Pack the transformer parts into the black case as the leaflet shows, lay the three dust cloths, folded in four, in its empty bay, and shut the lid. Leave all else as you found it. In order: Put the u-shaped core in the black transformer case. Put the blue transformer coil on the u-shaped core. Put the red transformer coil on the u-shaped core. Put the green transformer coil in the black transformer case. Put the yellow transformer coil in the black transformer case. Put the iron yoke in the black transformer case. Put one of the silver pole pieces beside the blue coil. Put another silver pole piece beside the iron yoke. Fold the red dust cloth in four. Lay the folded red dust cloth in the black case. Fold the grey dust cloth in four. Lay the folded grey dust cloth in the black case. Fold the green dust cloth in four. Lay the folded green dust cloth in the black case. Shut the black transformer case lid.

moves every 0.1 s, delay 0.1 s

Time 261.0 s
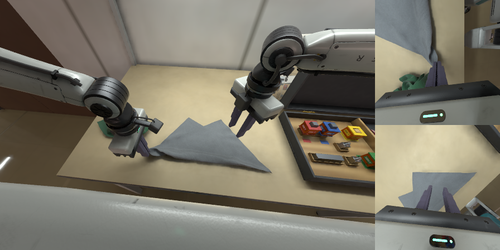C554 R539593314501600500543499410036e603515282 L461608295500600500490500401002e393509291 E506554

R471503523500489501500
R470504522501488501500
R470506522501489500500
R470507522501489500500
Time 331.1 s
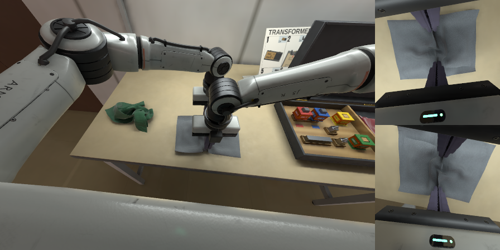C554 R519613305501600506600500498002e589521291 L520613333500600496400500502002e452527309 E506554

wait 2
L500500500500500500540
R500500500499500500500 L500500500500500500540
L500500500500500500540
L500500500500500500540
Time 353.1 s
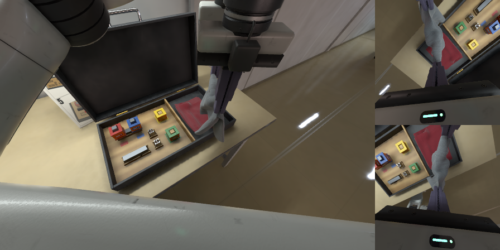C554 R519559305500600500600500495002e591497282 L521561344499600500400499506002e461506302 E506554

hold
hold
hold
hold
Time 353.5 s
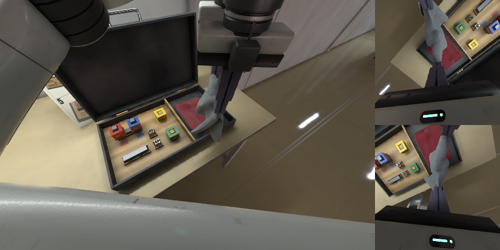C554 R519559305500600500600500495002e591497282 L521561344499600500400499506002e461506302 E506554

hold
hold
hold
hold
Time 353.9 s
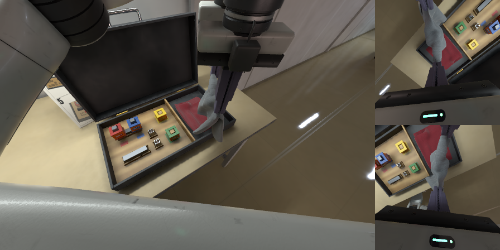C554 R519559305500600500600500495002e591497282 L521561344499600500400499506002e461506302 E506554

hold
hold
hold
hold
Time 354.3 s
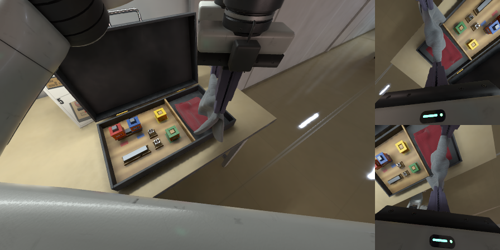C554 R519559305500600500600500495002e591497282 L521561344499600500400499506002e461506302 E506554

hold
hold
hold
hold
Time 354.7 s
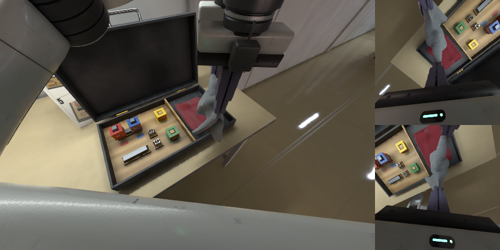C554 R519559305500600500600500495002e591497282 L521561344499600500400499506002e461506302 E506554

hold
hold
hold
hold
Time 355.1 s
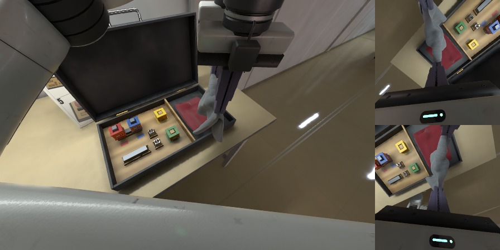C554 R519559305500600500600500495002e591497282 L521561344499600500400499506002e461506302 E506554

hold
hold
hold
hold
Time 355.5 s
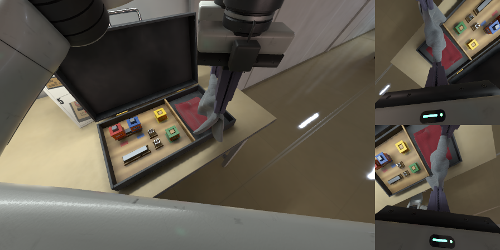C554 R519559305500600500600500495002e591497282 L521561344499600500400499506002e461506302 E506554

hold
hold
hold
hold
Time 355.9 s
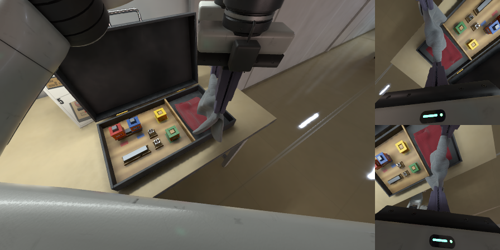C554 R519559305500600500600500495002e591497282 L521561344499600500400499506002e461506302 E506554

hold
hold
R504500503501498499500 L502499504501498499500
R509501507502496497500 L504499508503496497500
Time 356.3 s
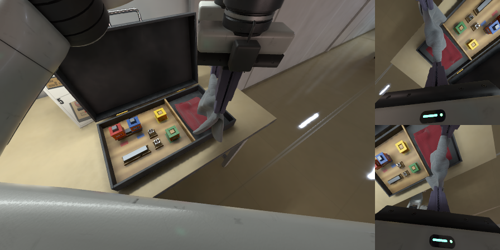C554 R520559305501600501600500496002e591497282 L522560345500600500400500505002e461506302 E506554

R514501512503494495500 L506499511504494495500
R517501515503493494500 L506499514504492494500
R518502516503492493500 L507499515504492493500
R517502516504492493500 L507499516504492493500
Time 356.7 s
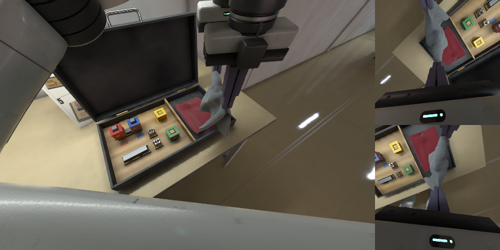C554 R527560311509599506599491506002e591497282 L524560351508599507401509494002e459507303 E506554

R516501517504492493500 L506500516504492493500
R516501518504492494500 L505500516504492494500
R516501518503492494500 L505500516504492494500
R516501518503492493500 L505499517504491494500
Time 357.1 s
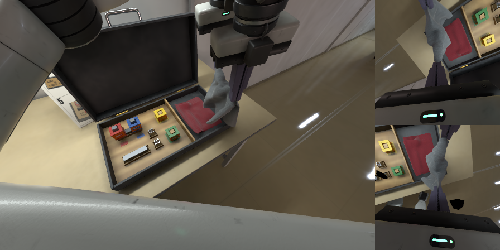C554 R534560319517598512597481518002e592498282 L527560358516598514403519483002e456508304 E506554

R515501519504491493500 L504500517504491494500
R515502519504491494500e501498498 L504501517504492494500e494499501
R515501519504492494500 L504501516504492494500
R514500519504492494500 L504500516504492494500
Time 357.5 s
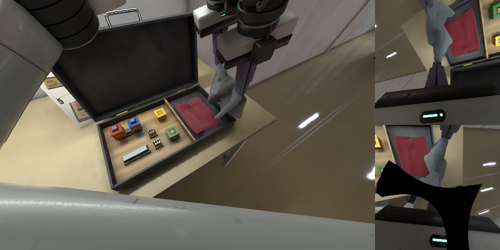C554 R541561327524595520591471529002e592498282 L529560365523595522408529472003e455508305 E506554

R513501520503492494500 L503501517504491494500
R513502521503492494500 L503502517504491493500
R513502522503492493500 L504504518503493493500
R513503524502493492500 L505506520502494492500
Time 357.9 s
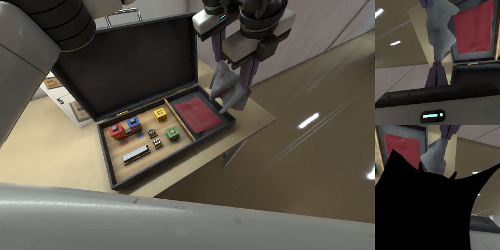C554 R547562337530591528584461538002e592499282 L530561373529591530416539463003e453510306 E506554

R511505525502494491500 L505508521502494492500
R509507524502494492500 L503511521502494492500
R506511519502495493500 L500514516502495492500
R503516513502496494500 L498518511501496494500
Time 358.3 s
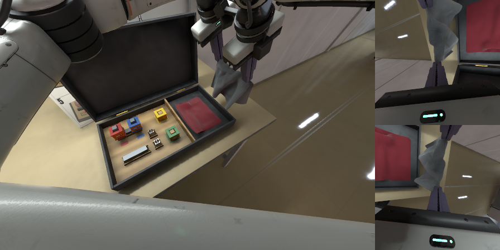C554 R551565347538587532575450544002e588501285 L531566381537586535425550457003e451516308 E506554

R500523508 L498524507501497497500e492510503
R498526504 L497526504e494510503
R490521497 L490521497e485506504
R481513489 L482513490e472501503
